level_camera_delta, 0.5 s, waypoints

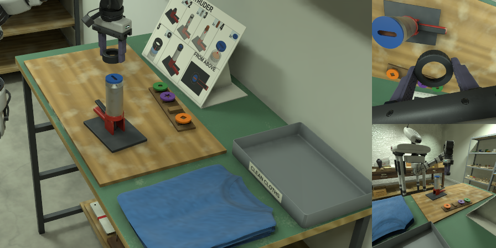R -171 857 1641, 1 100 1, -84 0 55, 59. Base. Camera 1087, 3 55 83, 100 -5 0

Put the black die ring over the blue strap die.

R512488414499466500487 B499500500
